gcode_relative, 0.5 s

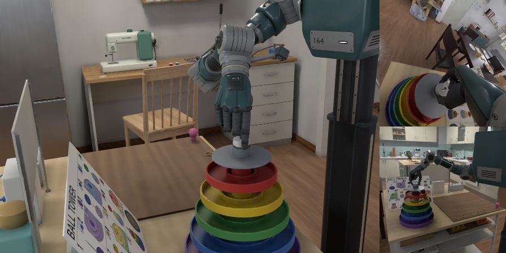R 563 83 295, -1 1 -100, 77 64 0, 17, tips 9 25 124, 20 68 126, 6 45 69, -10 42 63, -21 40 57. Base. Camera 1191 636 616, -62 -71 -33, -74 67 -5

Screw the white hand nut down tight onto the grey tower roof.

G91 G1 X-0.4 Y0.0 Z0.2 A0.0 B0.0 C0.0 S23.6
M100 (thumb) -1.7 -17.0 3.0
M100 (index) -2.0 16.9 3.1
